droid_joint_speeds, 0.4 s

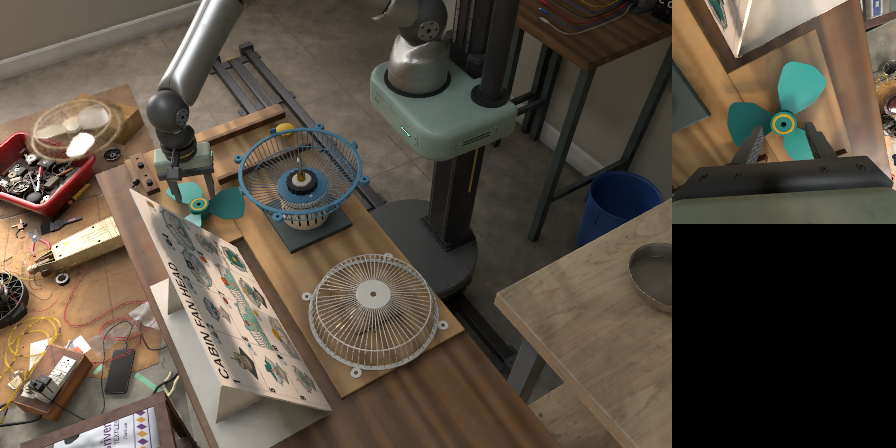R joints 15 55 39 79 -37 60 -42, 651 88 896, 0 0 -100, 96 -29 0, 60. Torso joints 530. Base. Camera 744 1024 1797, -27 -60 -76, -89 45 -4

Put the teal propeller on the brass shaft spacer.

[0.01, 0.04, 0.01, 0.03, -0.05, -0.05, -0.12, 0.46, 0.000, 0.000, 0.000, 0.000]
